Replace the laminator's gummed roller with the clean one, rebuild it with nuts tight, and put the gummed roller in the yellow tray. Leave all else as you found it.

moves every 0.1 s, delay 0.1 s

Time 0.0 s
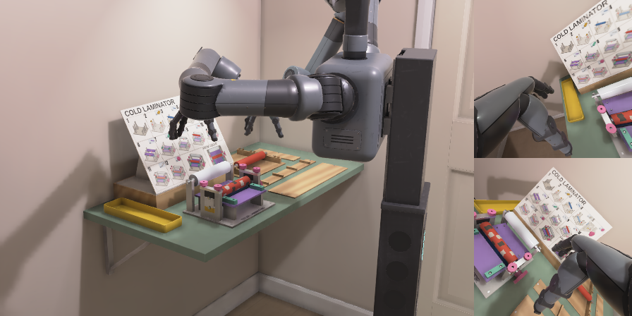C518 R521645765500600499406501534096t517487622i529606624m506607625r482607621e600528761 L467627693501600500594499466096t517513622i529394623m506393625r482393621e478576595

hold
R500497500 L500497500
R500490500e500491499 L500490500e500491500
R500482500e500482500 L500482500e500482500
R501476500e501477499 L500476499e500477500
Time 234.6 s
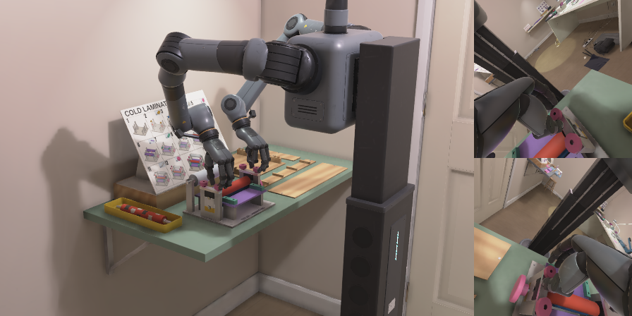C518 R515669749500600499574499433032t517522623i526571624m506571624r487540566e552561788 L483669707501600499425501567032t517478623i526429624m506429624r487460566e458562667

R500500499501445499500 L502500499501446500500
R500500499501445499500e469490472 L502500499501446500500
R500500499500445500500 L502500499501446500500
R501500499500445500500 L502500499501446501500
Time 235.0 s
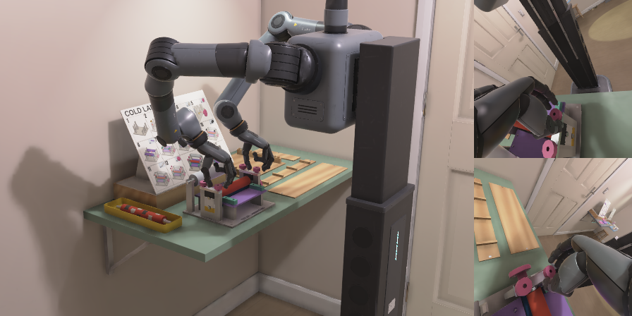C518 R515669749501600498598500519032t517522623i526571624m506571624r487540566e535556774 L483669707501600499402501481032t517478623i526429624m506429624r487460566e451563643

R501500499501445500500e481482474 L502500500501445501500
R501500499501445500500 L502500501501445501500
R501500499500446500500 L502500501501446501500
R500500500500445500500 L502499501501446501500
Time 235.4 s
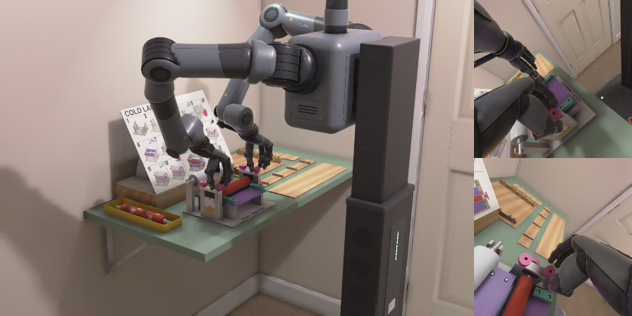C518 R516669749501600499554500584032t517522623i526571624m506571624r487540566e529549764 L483670707501600498448499415032t517478623i526429624m506429624r487460566e452560628

R500500500500445500500e490478473 L502499502501446501500e502500489
R500500500500445500500 L502499502502446501500
R500499499500446500500 L500499499501446501500e501531488
R500499498500458500500 L499498499500458501500
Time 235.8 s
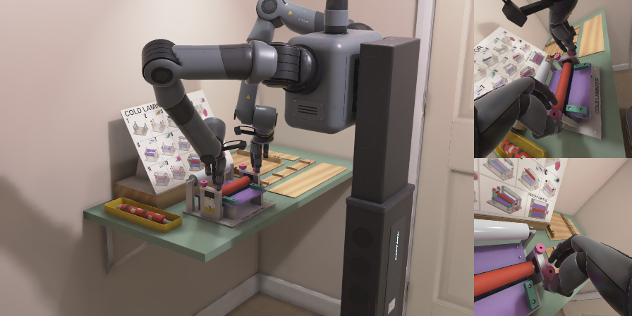C518 R515669750502600500474501597032t517522623i526571624m506571624r487540566e526540754 L483669708502600500526499403032t517477623i526429624m506429624r487460566e452565624

R500500498500480500500 L501499498500479502500
hold
hold
L500499501500501500500
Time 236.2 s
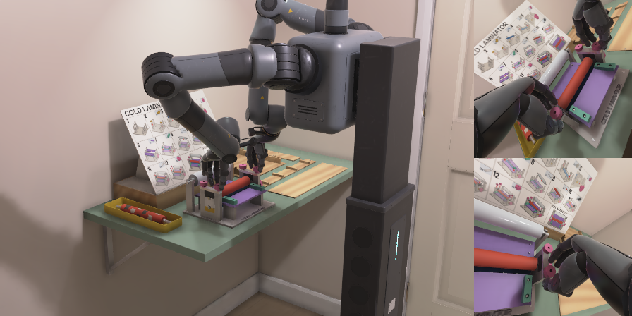C518 R515669749502600500457501590032t517522623i526571624m506571624r487540566e525538752 L483669707501600499544499410032t517477623i526429624m506429624r487460566e453569623

hold
hold
R500501500t500504500i500496500m500496500 L501502500t500495500i500504500m500505500
R500503501500501501500 L500504501500501500500t500491500i499509500
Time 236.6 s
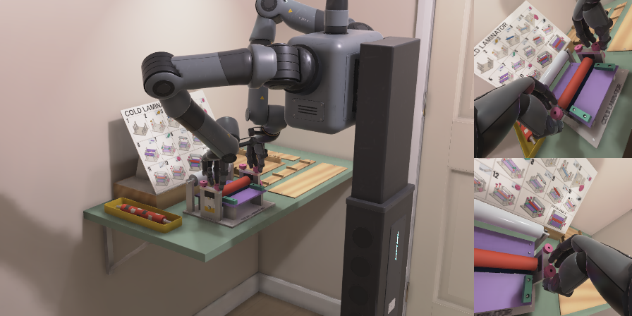C518 R515670749502600500458501591031t517523623i526570624m506570624r487540566e525539752 L483670707501600499543499410030t517476623i526430624m506430624r487460566e453569624

R500503501t500504500i500496500m500496500 Lt500496500i500504500m500505500
R499502501t500504500i500496500m500496500 L500501501500501500500t500497500i500504500m500505500
R500501500500501500500i500496500m500496500 Lt501493498i500503499m500503499
R500500500t500499500i500498500m500498500 L500500500500501500500t502479493i499510497m500509496r500500498
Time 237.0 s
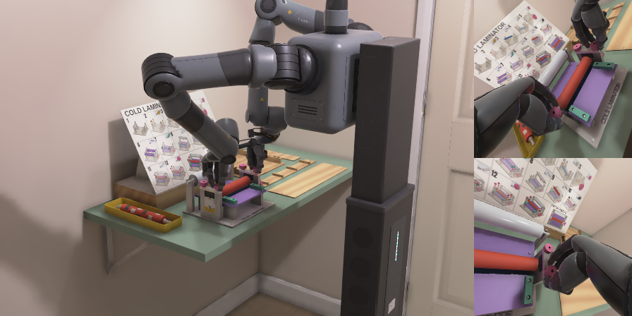C518 R515671749501600500459500591021t517527623i525565625m506565624r487540566e525540752 L483670707501600499542499409019t517472623i525436624m506436624r487460566e453570624

R500500500500502500500t501514496i500494498m500495498r500500499 L499500500500502500500t504468487i499515495m500513493r500500497
R499500500500506500500t504534486i499483494m500485493r500500497 L499500500500507500500t505464483i499518493m500517492r500500497
R499500501500525500500t507549471i498475488m500477487 L498500501500525500500t505463482i498519493m500517492r500500497
R498500502500544500500t507543476i498477490m500480489r500500497 L498500501500544500500t506459478i498521491m500519490r500500497
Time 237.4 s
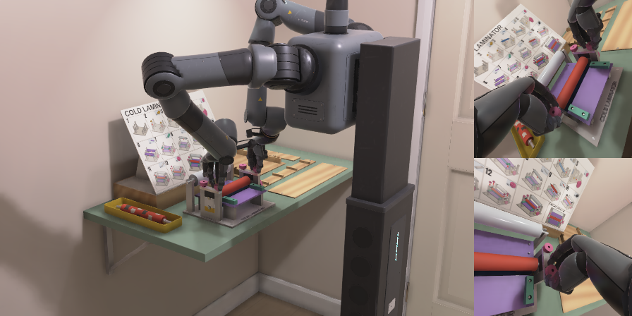C518 R515671749501600500475500597015t516531622i525563624m506562623r487540564e525541753 L483671707501600499525499403015t517469622i525437624m506438623r487460563e453568622

R498500503500553500500t507539480i498478491m500481491r500500497 L498500502500553500500t507457475i498522490m500520489r500500497
R499500503500555500500t508540479i498478491m500480490 L498500502500555500500t507459477i498522491m500519490r500500497
R500500503499556500500r500500497 L499499502500556500500t506462481i498519492m500517492
R500500503499555500500t507535484i498482493m500484492 L500499503500555500500t505466484i499518493m500515493r500499498e497495533
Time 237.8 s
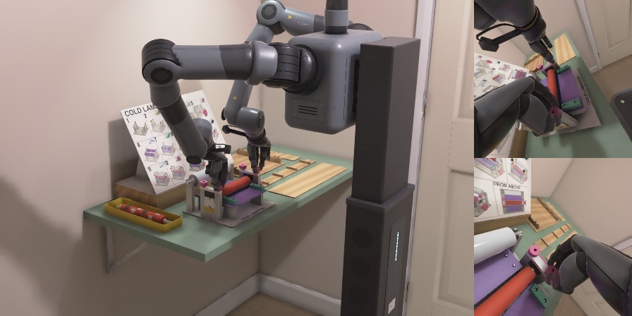C518 R515671749501600500553500585015t515531622i525563624m506562624r487541561e528549763 L483670707500600500448500415015t516468622i525437624m506437623r487460559e452560629

R501500503499555500500t506529488i499485495m500487494r500501497 L500500503500555500500t504470487i499515495m500513494r500499498
R501500502500555500500t506525491i499487496m500488496e519520528 L501500502499555500500t504473489i499513496m500511495
R501500502500555500500t505522492i499488496m500490496r500501498e524524531 L501500503499556500500t503476491i499512496m500510496r500499499
R502500502499556501500t504520493r500501499 L502500503499556500500t503478492i499512496m500510496
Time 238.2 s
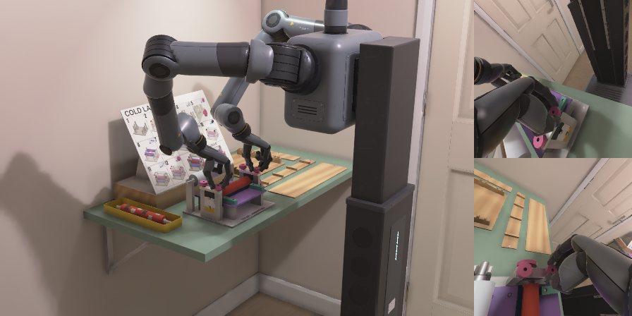C518 R515670749501600500598499520016t517531623i525564624m506562624r487542557e535559775 L483670707500600500402500481015t517469622i525437624m506437623r487459557e452561646

R502501502499555501500t503518494i499489496m500491496r500501499 L503500502500555500500m500509496r500498499
R503500501500555500500t503519494i499488496 L503500501500555500500t503476491m500510496
R503500501500556500500t503523492i499487496m500490496 L503500501499555500500t503473489i499514495m500511495
R503500501500556500500t503527490i499485495m500489495e538502524 L503500501499555500500t503470487i499515494m500513494e520495544
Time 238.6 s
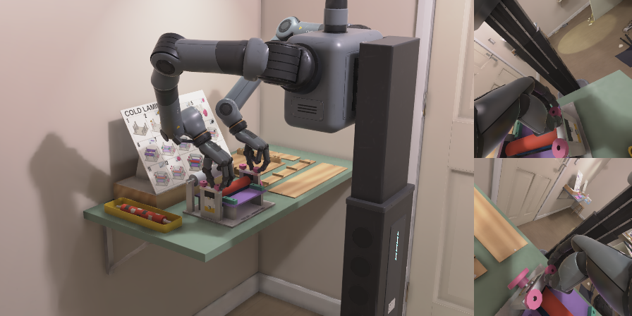C518 R515670749501600499581499441016t517530623i525563624m506562624r486543557e549563786 L483671708501600500419501558016t517469623i525437624m506437623r486457556e457562665

R503500500499555501500t504528489m500488495 L503500500499556500500t503469486i499516494
R503500499499555501500t504528489 L503499499499556500500t503468486i499517494m500514494
R502500499500555500500 L503499499500556500500t504467485i499517493m500514493
R502500498500556500500 L503500498500556500500
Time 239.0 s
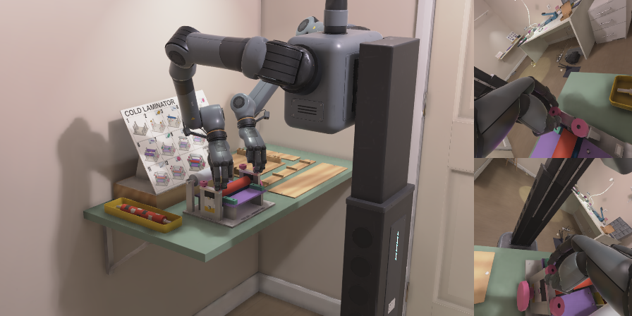C518 R515670749501600499512499401016t517531623i525563624m506562624r486543557e567563795 L483671708501600500489500599015t516469622i525437624m506437623r486457556e465558680

R502500498500556501500t504526490 L503499498500555500500t504469486i499517494m500514494
R501500498499555501500 L502499498499555501500i499516494m500513494e523480522
R501500498499555500500t504525491i499487495m500489495 L502499498499555501500
R500500497499556500500t504524491m500490495 L501499497499556500500t504470487
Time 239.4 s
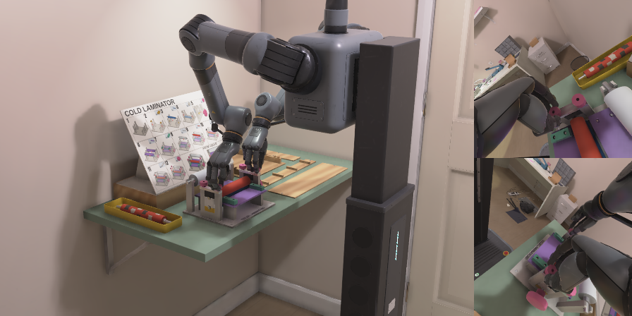C518 R515671749501600499443500418016t517530623i525563624m506562624r486543557e581562798 L484671708500600500557500582015t516469622i525437624m506437623r486457556e472552687

R499500497500555501500t504523492i499487496m500490496e521505501 L500499497500555500500
R499500497500555500500t503524491 L499499497500555500500e511483504
R499500498500555500500t503527490i499487496m500490496 L499499498499556500500
R499500499500552500500e495524500 L499499499499552500500t504471488i499515495e500489496
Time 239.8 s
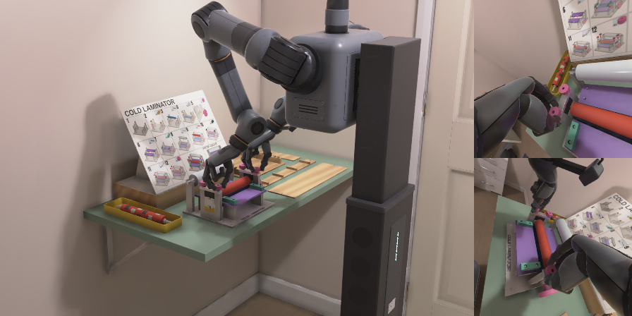C518 R515671749501600499400501496016t517530623i525563624m506562624r486543557e590566798 L484671707501600499600499503015t516469622i525437624m506437623r486457556e480542692

R500500500501533500500t504525491 L499499500500532500500m500512495
Rt504523492i499487496m500490496 L499499500500511500500i499515494
Rt504522492i499488496m500491496 L499499500500502501500t504472488
R500500500t503521493i499489496
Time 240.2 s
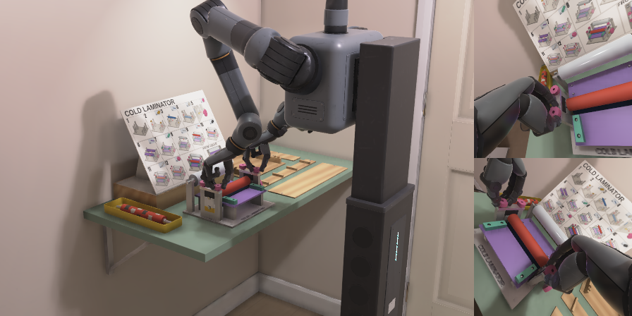C518 R515671749501600499403501525016t517530623i525563625m506562624r486543557e588570798 L484671707500600499597499475015t516469622i525437624m506437624r486457556e479541691

Rt502518495i499490497m500493497
Rt501511497i499494498m500496498 Lt503478492i499511496m500509496
Rt500504499i500498499m500499499 L499499500500499500500t501492498i500504499m500503499
R500499500500498500500t500500499i500501500m500501500 L499498500500498500500t500501500i500499500m500499500
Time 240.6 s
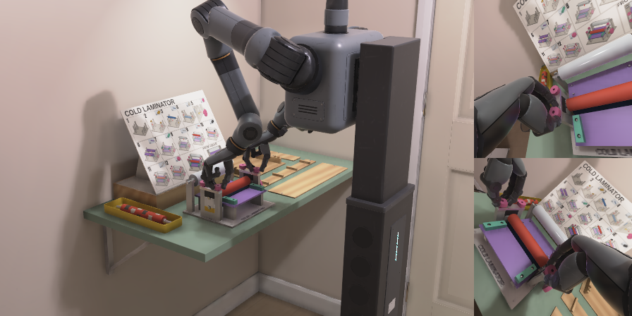C518 R515671749501600499403501525017t517530623i525564625m506562624r486543557e588570798 L484671707500600499597500475016t516469623i525437624m506437624r486457556e479541691

R500498500500496500500t500499500i500501500m500501500 L500497500500496500500t500501500i500499500m500499500
R500497500500491500500t500499500i500501500m500502500 L500497501500491500500t500501500i500498500m500498500
R500497501500473500500t500498500i500502500m500502500 L500497501500473500500t500501500i500498500m500498500
R500498501500455500500t500495500i500505500m500506500r500499502e507478500 L500498500500455500500t501505500i500495500m500495500r500501502
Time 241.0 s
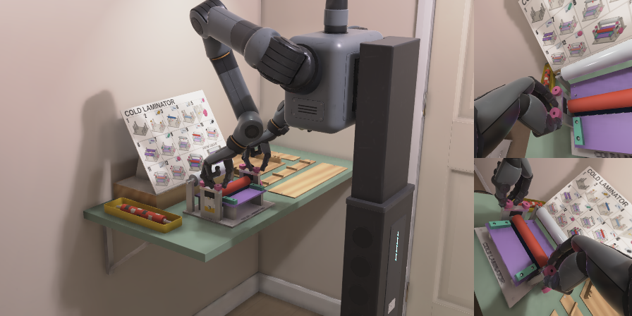C518 R515670749501600500400501505022t517527623i525566625m506565624r486543557e590567798 L483670707500600499600500496022t516473623i525434624m506434624r486457556e478542690

R500499501500447500500t500494500m500506500r500499505 L499500500500447500500t501506500r500501505
R499500500499446500500t500496500i500504500r500499505 L499501500500446500500t501504500r500501505
R499500500499446500500t500499500r500499506 L499501499500446499500i500498500m500498500r500501505
R499499500500445499500r500499505e469497498 L499501498500446499500r500501505
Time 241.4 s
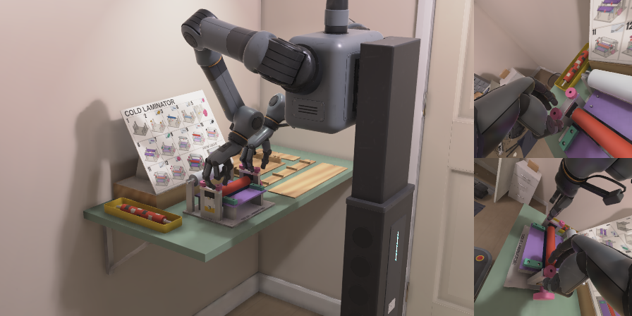C518 R515670749500600499427499432032t517522623i526571625m506571624r487541562e585560798 L483669708500600499572500569031t517477623i526430624m506430624r487458562e471551686

R500499499500445499500r500499504 L499500498500446500500i500499501r500501504
R500500499500446499500 L500500499500446500500r500501503
R499500500500445499500 L500501499500446499500
R499500500500445499500e450500486 L499501498500446499500
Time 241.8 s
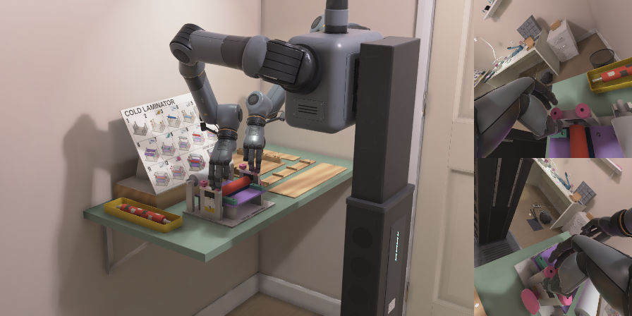C518 R515670749499600499501499400032t517522623i526571625m506571624r487540566e569562795 L483669707501600499499501600032t517478623i526429625m506429624r487460566e464560678

R499499499500446499500 L499501498501446500500
R499499498500445499500 L500500498501446500500
R500500498501445499500 L501500498500447500500
R500500498501446500500 L502500499500446500500e485503461
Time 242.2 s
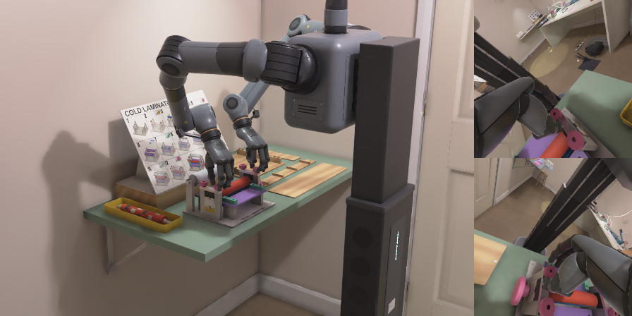C518 R515669749500600498574499432032t517522623i526571625m506571624r487540566e550561787 L483669707501600499426501567032t517478623i526429625m506429624r487460566e456565664

R501500499501446500500 L502500499501446500500
R501500499501445500500 L501500499501446500500
R501500499501445499500 L502500499501446500500
R500499499501445499500e474484472 L502500499501446500500
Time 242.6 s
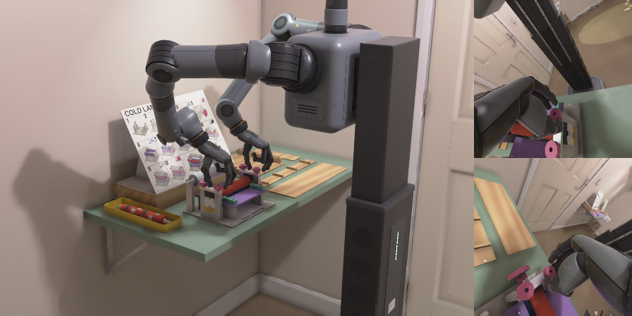C518 R515670749500600499600500507032t517522623i526571625m506571624r487540566e537558777 L483669707501600499400501492032t517478623i526429625m506429624r487460566e452565644

R500499499501445500500 L502500499501446500500
R501500499501445500500 L502500500501446501500
R501500500500446500500 L502499501501446501500
R501500500500445500500 L503499501501446501500
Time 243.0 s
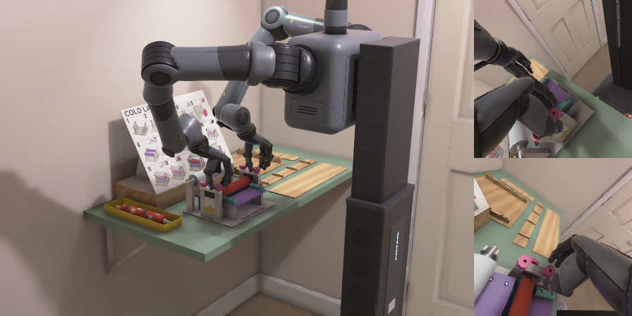C518 R515670749501600499563500578032t517522623i526571625m506571624r487540566e530551767 L483670707501600499438499422032t517478623i526429625m506429624r487460566e452562628

R501500500501445500500 L503499502501446501500
R500500500501446500500 L502499503502446501500e500497501
R499499500500446500500 L500499502502446501500e500519491
R499499499500450500500 L499500498500449501500
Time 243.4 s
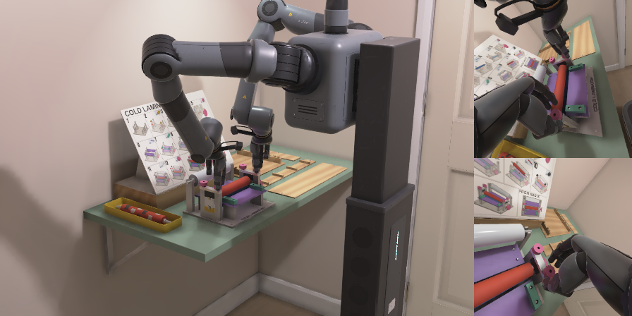C518 R515670750501600500486500599032t517522623i526571625m506571624r487540566e527542757 L483670708501600500514500401032t517478623i526429625m506429624r487460566e452562626

R500500498500469500500 L500500496499468501500
R501500499500489500500
hold
L501499501
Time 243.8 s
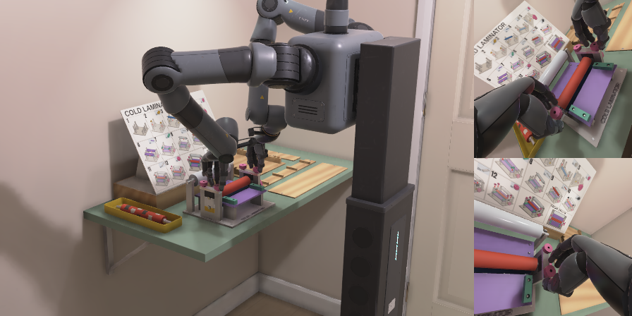C518 R516669749501600500459501591032t517522623i526571625m506571624r487540566e526540754 L483670707501600499542499409032t517478623i526429625m506429624r487460566e452566626

Rt499502500i500497500m500498500 Lt500499501i500504500m500502501
R500502500t499507500i500495500m500496500 L501501500t500493501i499506500m500508501
R499503500500501500500i500495500 L500503501t500491500i499506499m500505500
R499503501t500503500i500495500m500496500 L500503501500501500500t500495500i499506500m500506500
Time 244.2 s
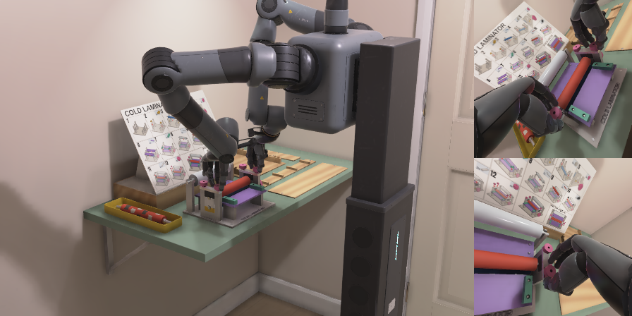C518 R515670749501600500459500591025t517526623i525568625m506568624r487540566e526540755 L484670707501600499541499409024t517474624i525434625m506433625r487460566e452567626

R499502501500501500500t500498500i500495500m500496500 Lt500499500i500501500m500502500
Rm500496500 L499501501500501500500t501483495i499508498m500509497r500500499
R500500500500501500500t501509498i500495499m500497499 L499501500500502500500t504467486i499515494m500515492r500500497
R500500499500502500500t504530490i499486495m500489495r500501498 Lt505461482i499518493m500518491e501504495
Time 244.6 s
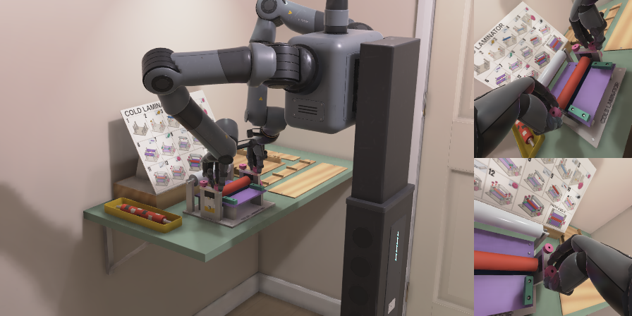C518 R515671750501600500461500592020t516527623i525563625m506563624r487540566e526541755 L483671707501600499539499408016t517470623i525438624m506437624r487460565e452567627

R499500499500506500500t505539483i498480492m500484492r500500497 L499500500500506500500t504463482r500500497e502506491
R498500501500523500500t505536484m500486493r500500497 L498500501500523500500t504464483r500500497
R498500502500541500500t506537483i498478491m500484492r500500497 L498500501501541500500t503468486i499516494m500516493r500500497
R498500502500550500500t507537483m500483492r500500497 L498500501501550500500t503472489i499513495m500514494r500500497
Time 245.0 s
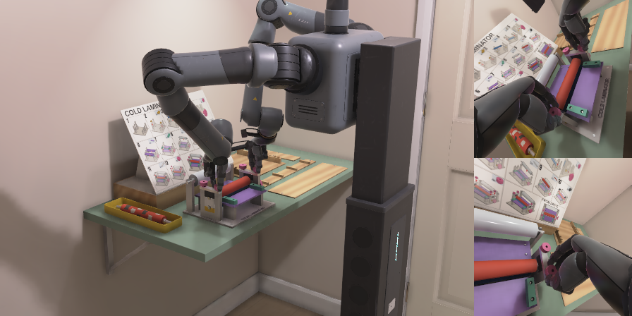C518 R515671749501600500484500599016t514530623i525563625m506562623r487540563e526542756 L484671707500600499517499401015t517469623i525438624m506437624r487460562e453567623

R499500502499551500500t508536483r500500497 L498500502500552500500t502477491i499511496m500511495r500500497
R499500502499552500500t508533486i499482493m500486494r500500497 L499500502500552500500t501481493i499509497m500510496
R500500502500552500500t507527490i499485495m500489496 L499500502500552500500t501483495i499507498m500508497r500499498e497496527
R500500502500551500500t506523492i499487496m500491497r500501498 L499500502499551500500
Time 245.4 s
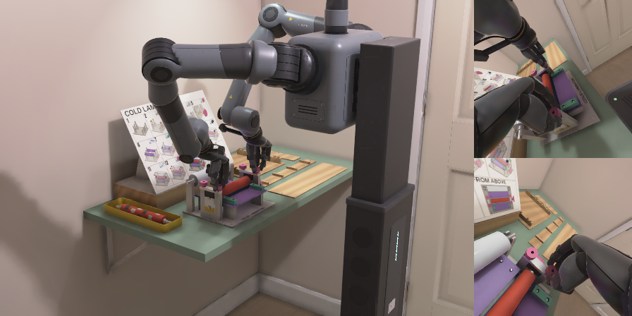C518 R515671749501600500557500582016t515530623i525563625m506562623r487540559e528550764 L483671707500600501444500417016t517471623i525438624m506438624r487460558e452561627

R500500502499552500500t505520494i499488496m500492497r500501498e514515521 L500500502499551500500t501479493i499509497m500509496r500499499
R501501502499552501500t504517495i499490496m500494497 L500500502499552500500t501478493i499510497m500510496r500499499
R501501502500551501500t504515496i499490497r500501499 L501500503499552500500t501477492r500499499
R501500502500552500500t504514496m500495498 L501500503499552500500t501475491i499511496m500511495r500499499
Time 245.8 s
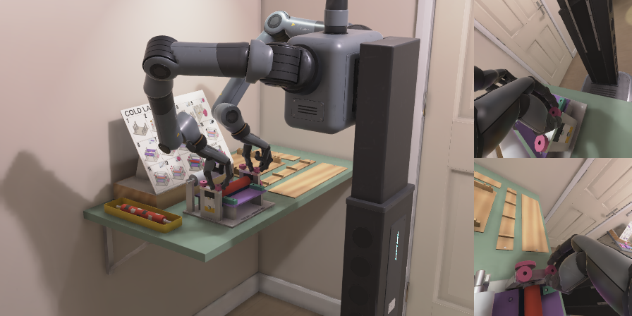C518 R515671749501600500599500511017t516529623i525563625m506562623r487542557e536559776 L483671707500600500401500489016t518470623i525438624m506437624r487458557e452562647

R501500502499552500500t504520494i499487496m500492497r500501499 L502499502499552500500
R501501501499551501500t504526491i499484495m500490496 L502499502499552500500
R502501501500552501500t504527490i499483494m500489495e531504522 L503500502499551500500
R502500500500552500500 L503499502500552500500
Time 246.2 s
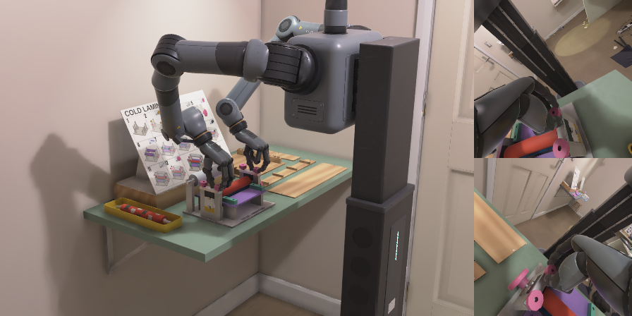C518 R515671749500600499585499447016t516530623i525563625m506562623r486543556e545562784 L483671707501600500416501553016t517470623i525438624m506437624r486457556e455563661

R502500500499552500500t505525491i499484494m500490496 L503499501500552500500
R502500500499552501500t505524491 L503499501499552500500
R502500499500552501500t504523492i499485495m500491497 L504499500499552500500
R502500499500552500500t504522493i499486495m500492497 L503499500499552500500e520485526
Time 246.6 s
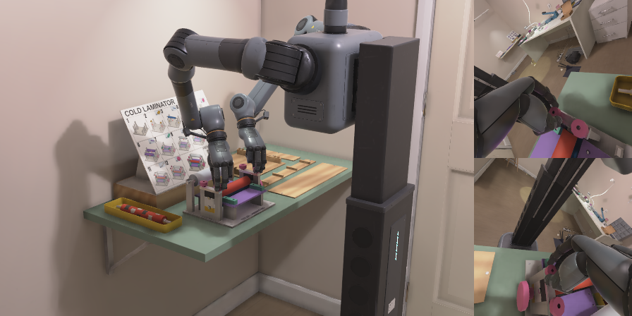C518 R515671749500600499523499403016t516530623i525563625m506562623r486543556e561562793 L483671707501600500476500597016t517470623i525438624m506437624r486457556e462561676

R501500499499552500500t504521493 L503499499500552500500
R501500498499551501500t504520494i499487496m500493497 L503499499500552500500
R501500498500551501500t504519494i499488496 L503499499499551500500e521480519
R501500498500552501500t503518494m500494497 L502499498499551500500
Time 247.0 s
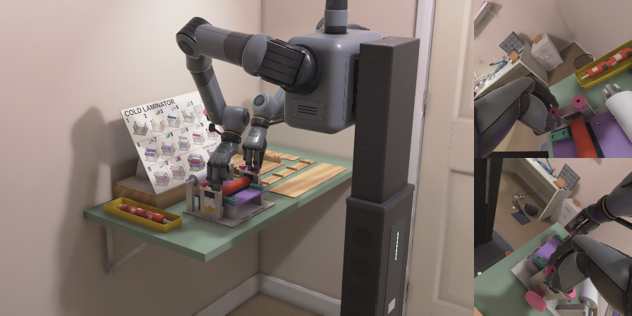C518 R515671749501600499441500419017t516529623i525563625m506562624r486543556e582561798 L483671708501600499559500581016t517470623i525437624m506437624r486457556e472552687

R500500498500551500500m500494498 L501499498500551500500t501475491i499513496m500513495
R500500499500544500500 L501499498500544500500
R500500499500537501500t506523492i499487495m500491496 L501499498500537500500
R500500499500534501500t507525491i499486495 L500499498500534501500t499477491m500512495e509489504
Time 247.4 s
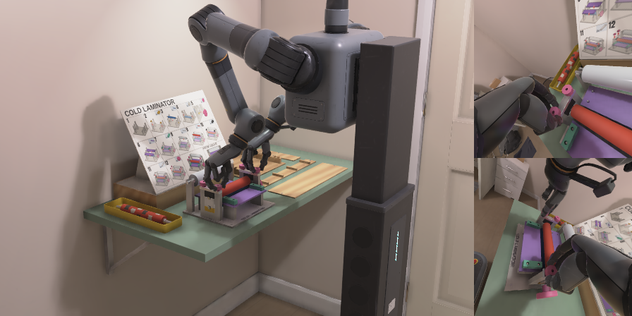C518 R515671748501600499404500472017t514529623i525562624m506562624r486543556e589563798 L484671707501600499596499529016t519469623i525437625m506438624r486457556e479545691

R499500500500533500500m500490496 L500499499500533501500t498478492i499513496m500510496
R499500500500533500500t508526491i499486495 L500499500500533500500t497479493i499512496m500509496e501493498
R500500501501531500500m500489495 L500499500500531500500t496481493i499511496e494495493
R500500501501520500500t510525491m500489495 L500499500500519500500t495482494m500508497
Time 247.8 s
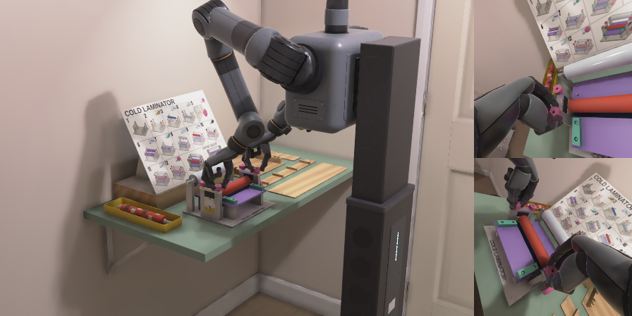C518 R515671748501600499402501518017t512529623i525561624m506563624r486543556e588570798 L484671707500600499598499482016t520470623i525436625m506438624r486457556e479542690

Rt511524492i499488496m500490495 L500499500500508500500
Rt511523493i499490497m500490496 Lt497480493i499513496
Rt510522493
Rt504515495i499493497m500492497 Lt500486496i499510498m500505498
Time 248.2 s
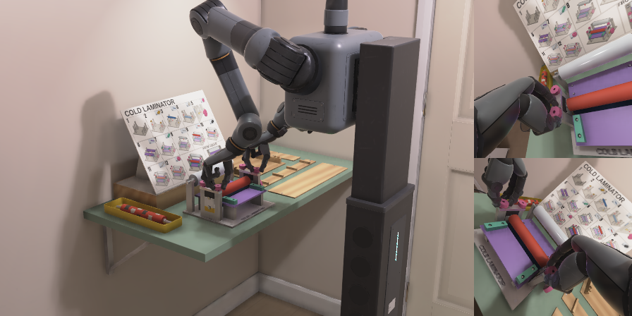C518 R515671748501600499403501525016t518530623i525561624m506563624r486543556e588571798 L483671707501600499597499475016t516470623i525435625m506439624r486457556e479541690

R500500502t500505499i500497499m500497499 Lt500495499i500503499m500502499
R500499502500500500500t498499500i500501500m500501500 L500498501500499500500t500501500i500499500m500499500
R501498502t499499500 Lt500501500
R501498501t499499500i500502500m500502500 L501497501t500501500i500498500m500498500
R501498501t499498500i500502500m500502500 L501497501t500502500i500498500m500498500
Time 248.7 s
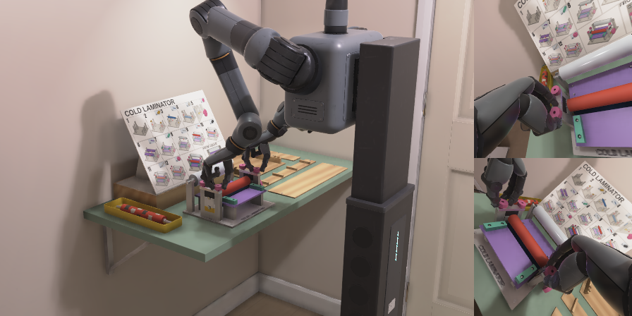C518 R515670749501600499403501525021t517527624i525563625m506565624r486543556e588570798 L483670707501600499597499476020t516472624i525434625m506437625r486457556e479541690

R501496500t500495500i501506500m500506500r500499502 L501497500t500505500i501495500m500493500r500501502
R500491499t500493500i501509500m500506500r500499505 L500492500t501506500i501495500m500491500r500501505
R500486500t500495500r500498506 L500486499500501500500r500502506
R501483503500501500500t500498500i500503500r500498506 L498482497m500497500r500502506
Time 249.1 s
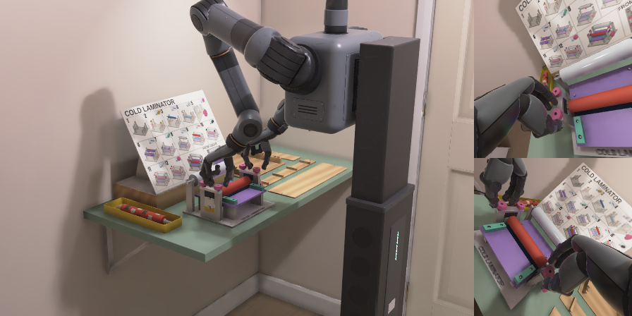C518 R515667749501600499403501525034t517521624i526572625m506571624r487541561e590568798 L484667707500600500597499475033t516478624i526428625m506428625r487459561e479537689

R502481508r500499505 L495481493r500501505
R505478522500500500500r500500504 L488477483r500500504
R508476535e536470493 L481474474
R509478541e538471490 L478475469
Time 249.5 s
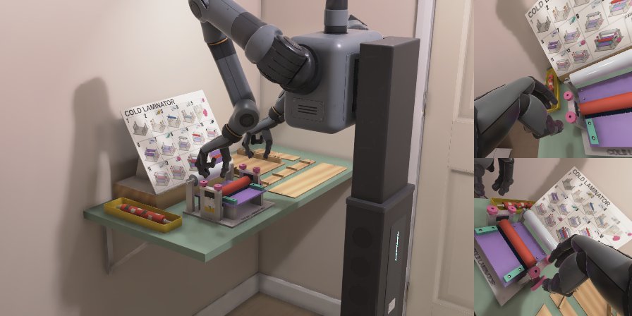C518 R517658758501600499403501525035t517521624i526572625m506572624r487540566e601559797 L478657701501600500597499475034t516478624i526428625m506427625r487460566e478526680

R509482540e534480488 L478480469
R507490530e523489491 L483489477
R504498518e511494496 L490497487
R501502509 L495501495
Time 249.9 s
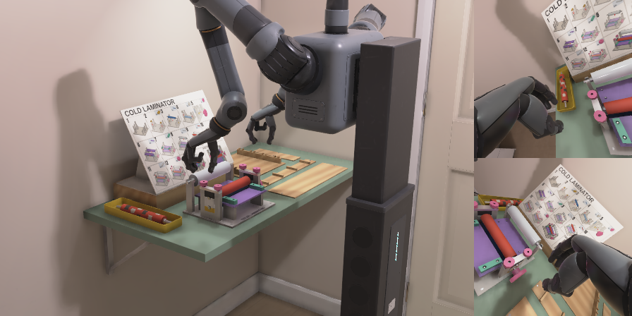C518 R520653771500600499403501525035t517521624i526572625m506572624r487540566e611552793 L472651690501600500597499475034t516478624i526428625m506427625r487460566e477519671

hold
hold
hold
hold
